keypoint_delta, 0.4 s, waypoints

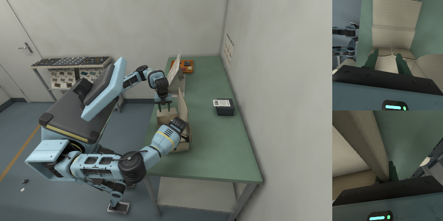R -67 772 553, -40 92 -7, 13 -2 -99, 9. L -69 690 829, 0 100 0, 100 0 -1, 49. Base. Camera 802, -5 64 76, 100 8 0

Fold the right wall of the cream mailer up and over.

R501515504495497489493495498 L485496542451501494551501505 B500500500
